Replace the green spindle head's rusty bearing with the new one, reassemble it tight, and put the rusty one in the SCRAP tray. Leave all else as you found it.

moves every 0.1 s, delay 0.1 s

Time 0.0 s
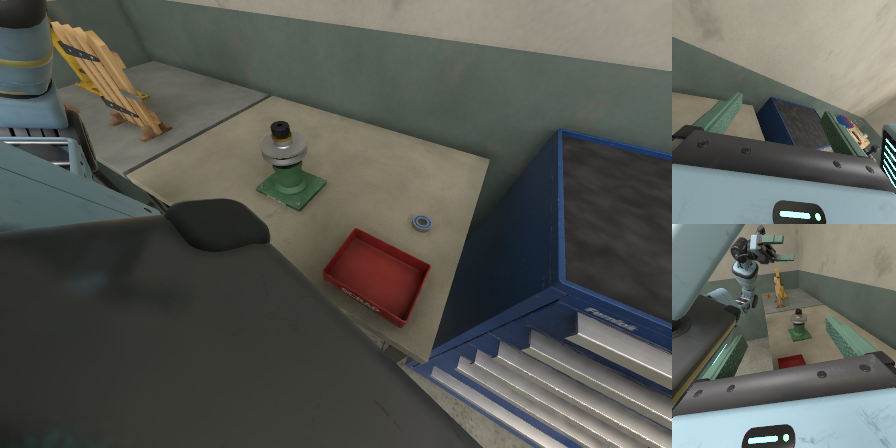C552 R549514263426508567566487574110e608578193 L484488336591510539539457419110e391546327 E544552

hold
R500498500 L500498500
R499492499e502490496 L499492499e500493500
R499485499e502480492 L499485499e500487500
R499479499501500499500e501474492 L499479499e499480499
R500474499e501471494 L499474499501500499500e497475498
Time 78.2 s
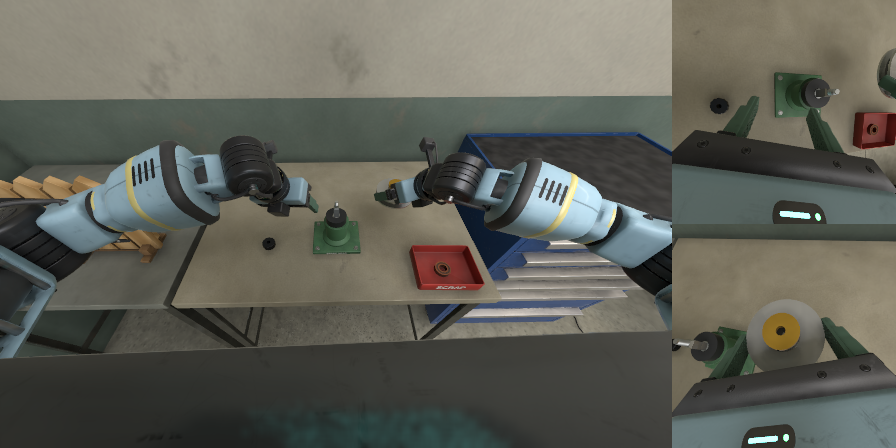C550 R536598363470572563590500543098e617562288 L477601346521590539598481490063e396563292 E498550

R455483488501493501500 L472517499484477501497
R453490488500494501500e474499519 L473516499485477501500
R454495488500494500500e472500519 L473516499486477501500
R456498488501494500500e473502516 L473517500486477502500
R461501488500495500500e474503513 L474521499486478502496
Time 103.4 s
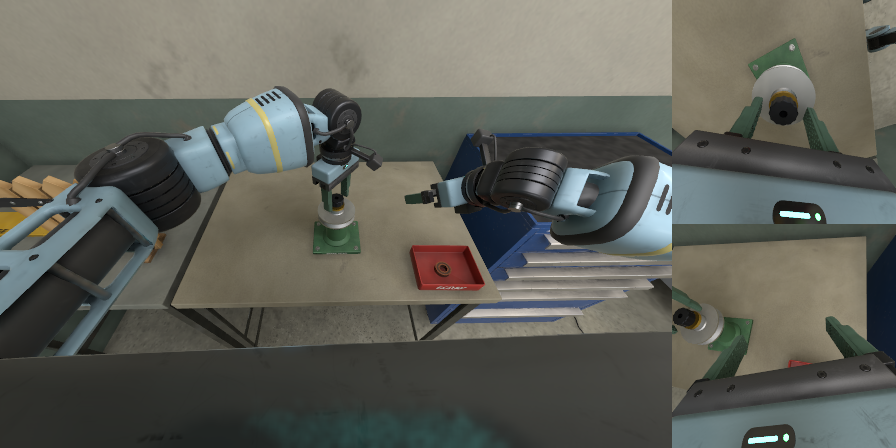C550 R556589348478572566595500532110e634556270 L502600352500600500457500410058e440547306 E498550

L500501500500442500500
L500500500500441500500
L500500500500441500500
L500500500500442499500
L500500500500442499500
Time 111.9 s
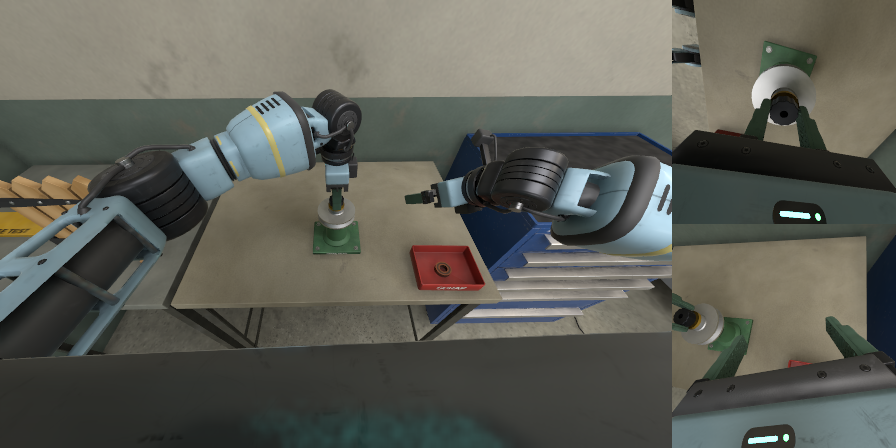C550 R556589348478572566595500532110e634556270 L502600352500600500497500600036e441551305 E498550

hold
L500500500500525500500
L500500500500550500500
L500500500500559500500
L500500499500559500500
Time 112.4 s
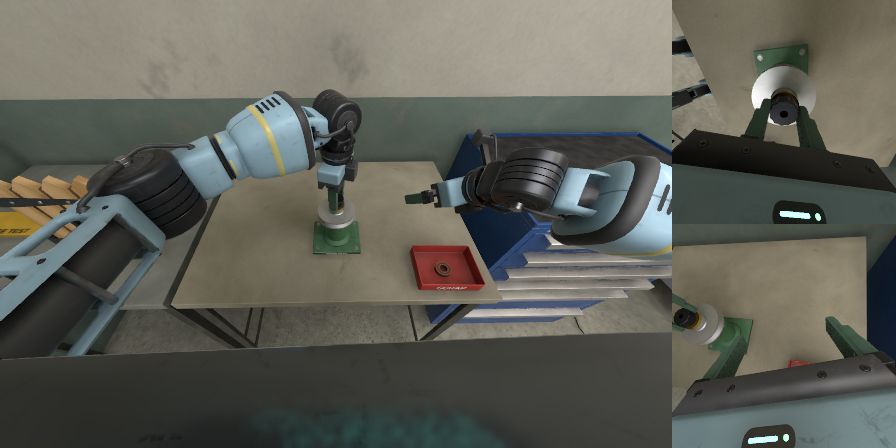C550 R556589348478572566595500532110e634556270 L502600352500600500552500585036e440550305 E498550

L500500499501559500500
L500500499501560500500
L500500499501560500500
L500500500500560500500
L500500499500559500500
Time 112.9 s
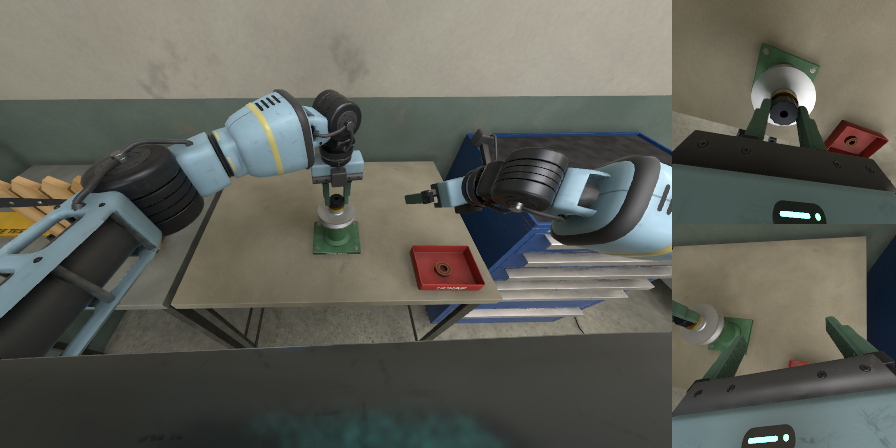C550 R556589348478572566595500532110e634556270 L502600352500600500600500491036e440548306 E498550

L500500499501560500500
L500500499500560500500
L500500499500560500500
L500500499501559500500
L500500499501559500500
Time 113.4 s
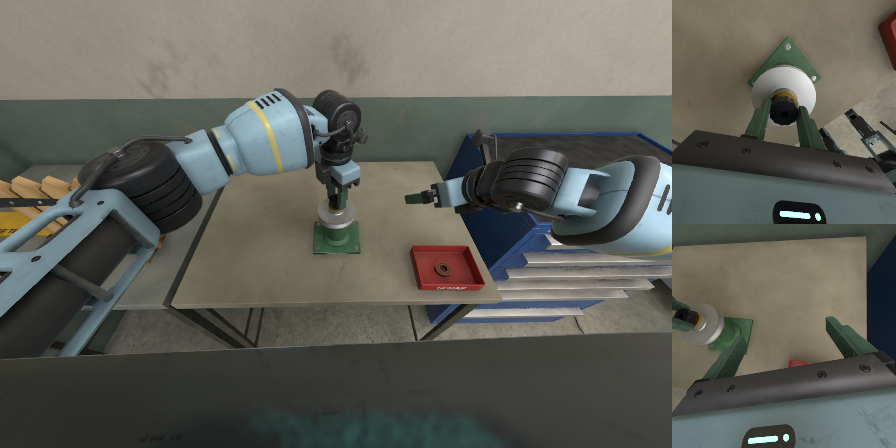C550 R556589348478572566595500532110e634556270 L502601352500600500536500407036e440547306 E498550

L500500499501559500500
L500500499501558500500
L500500500501547500500
L500500500501534500500
L500500500501529500500
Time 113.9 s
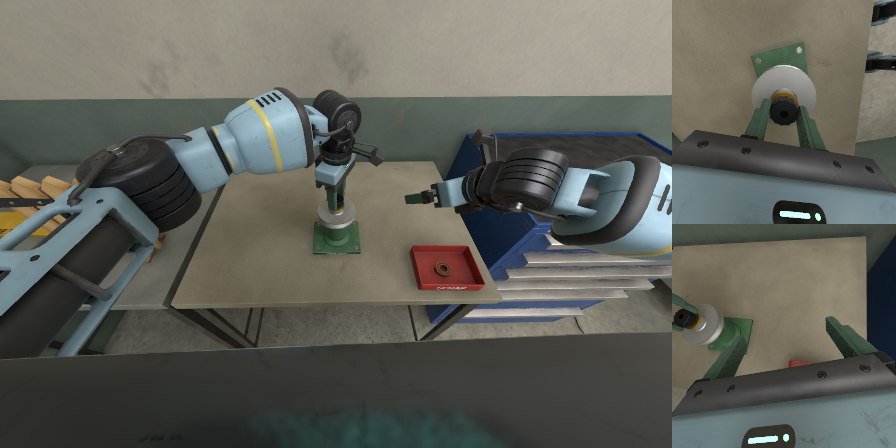C550 R556589348478572566595500532110e634556270 L502601352500600499448499415036e440547306 E498550

L500500499501528500500
L500500499501528500500
L500500500501528500500
L500500500500528500500
L500500500500526499500
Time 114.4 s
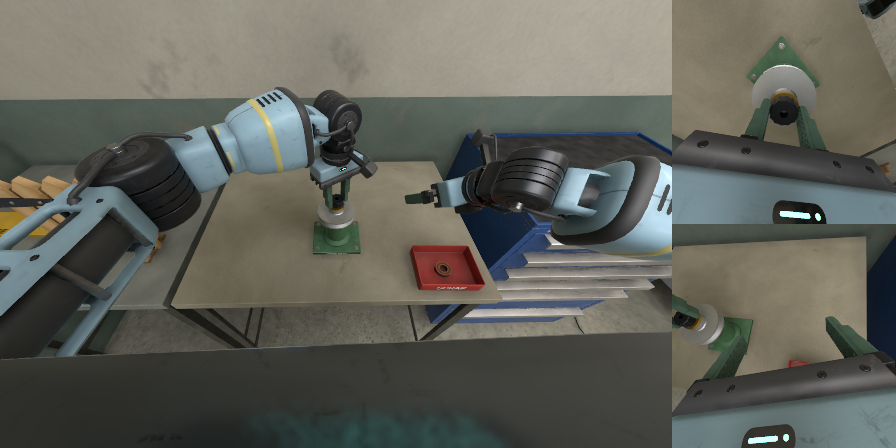C550 R556589348478572566595500532110e634556270 L502601352499600499412499452036e440546306 E498550

L500500500501517499500
hold
L500500499500503500500
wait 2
L500500499500503500520
hold
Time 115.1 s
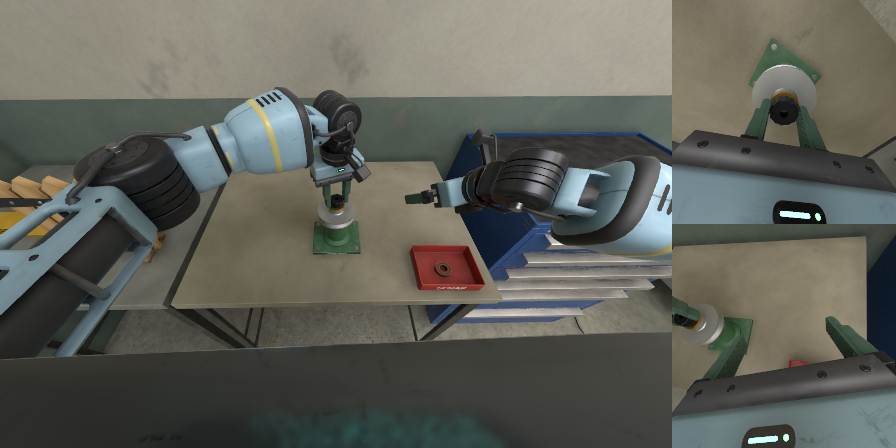C550 R556589348478572566595500532110e634556270 L502601352500600500407500464040e440546306 E498550

hold
hold
L500498501500498500500
L500487501500488500500
L499474500500477499500
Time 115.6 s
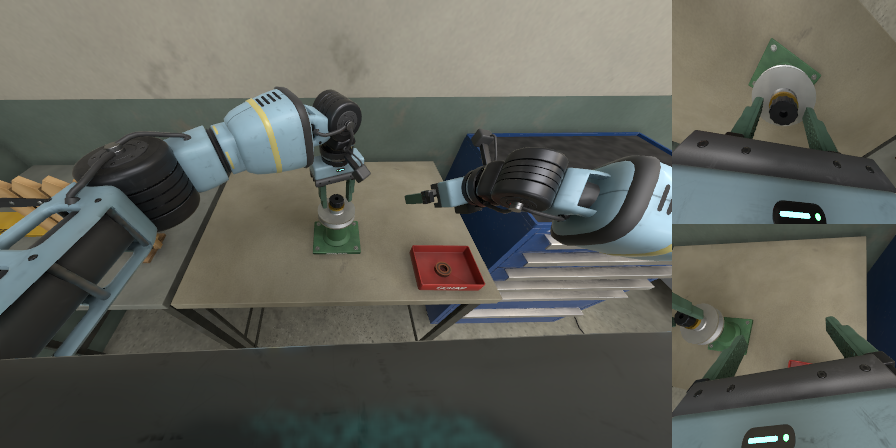C550 R556589348478572566595500532110e634556270 L502599352500600500409500459056e440545306 E498550

L496469499501470499500
L491474498502466498506
L481484497505462494500
L470495495508460490509
L463501494509460488500
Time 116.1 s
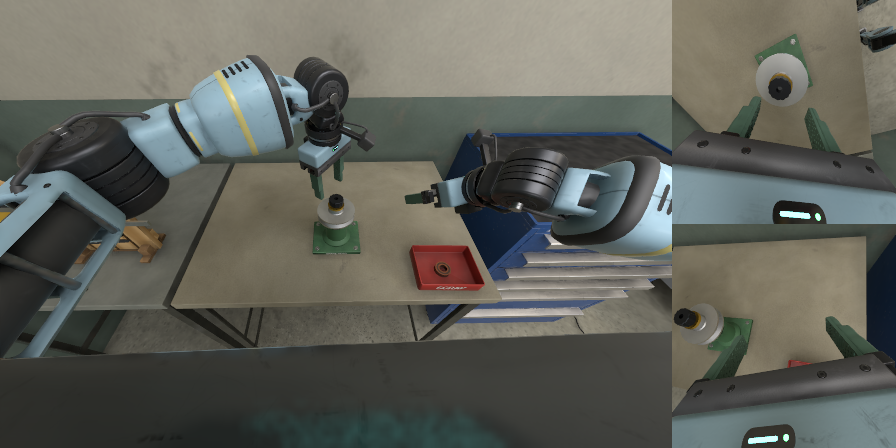C550 R556589348478572566595500532110e634556270 L494588351506599510453512412068e425541305 E498550

L462502494509460486505
L463502494508460485500
L463502494507460483505
L463503494507461482500
L462502494507462480505
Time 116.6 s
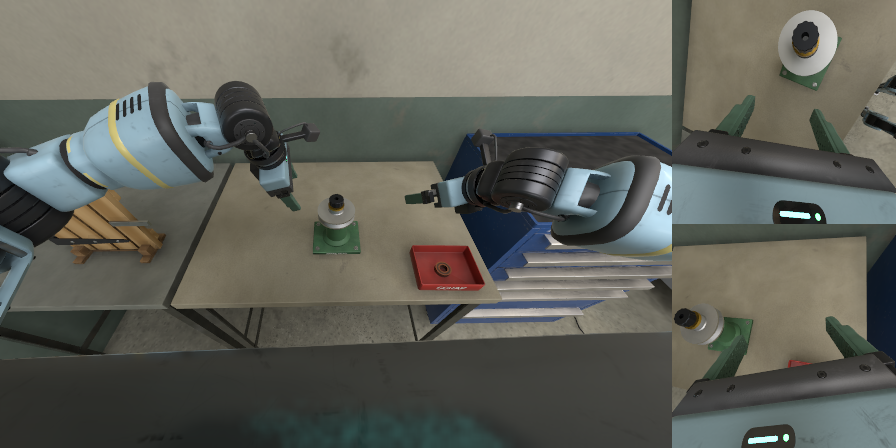C550 R556589348478572566595500532110e634556270 L473589348519592535530529409078e395548294 E498550

L461502494507462478500
L461501494506464478505
L462501494505466477500
L465501495505469477500
L472501496505476481500
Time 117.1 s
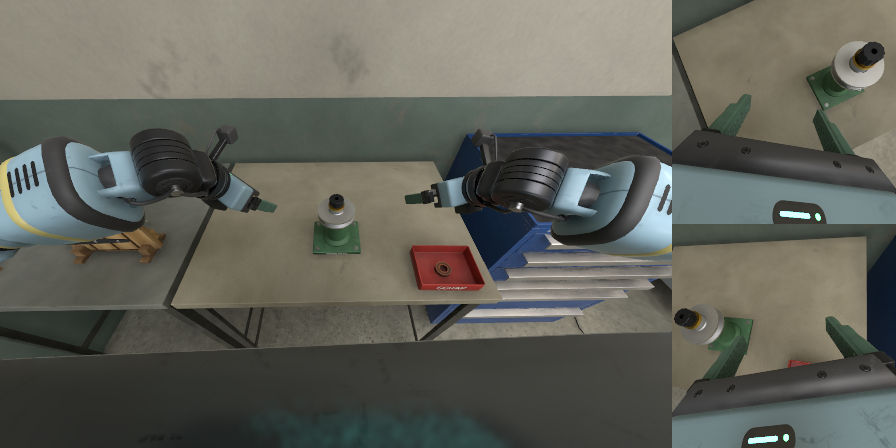C550 R556589348478572566595500532110e634556270 L453589345523577560587510453088e373556273 E498550

L481501497503483487500
L490501499501491493500
L497501500500497498503
L500500500500500500500
hold
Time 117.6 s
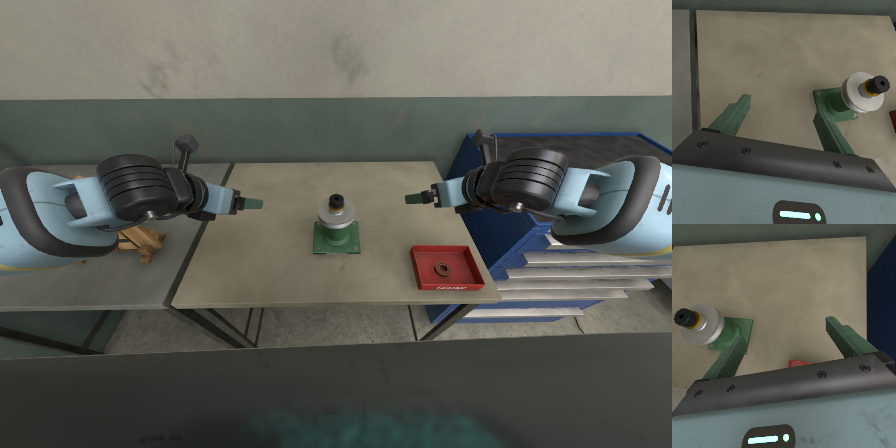C550 R556589348478572566595500532110e634556270 L447589344523572566595500467091e369558267 E498550

hold
hold
hold
hold
hold
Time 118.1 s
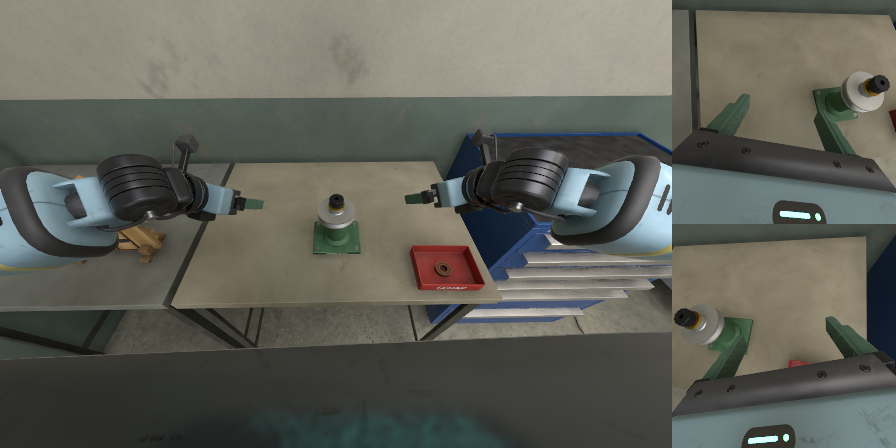C550 R556589348478572566595500532110e634556270 L447589344523572565594500467091e369558267 E498550

hold
hold
hold
hold
hold
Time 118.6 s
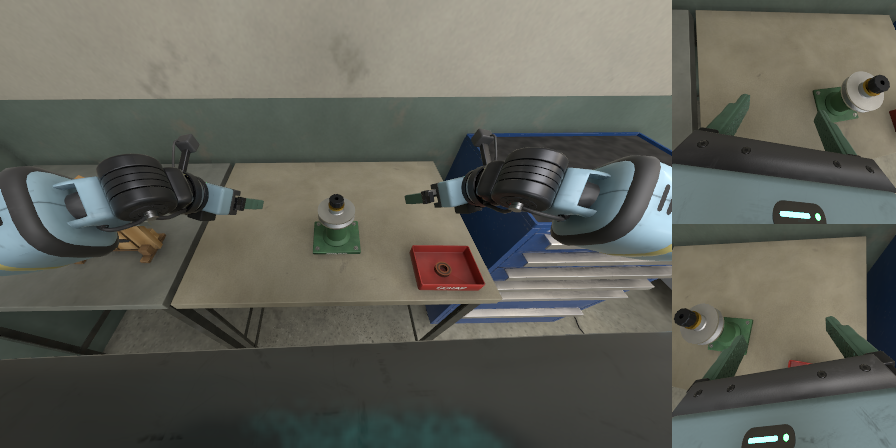C550 R556589348478572566595500532110e634556270 L447589344523572565594500467091e369558267 E498550

done
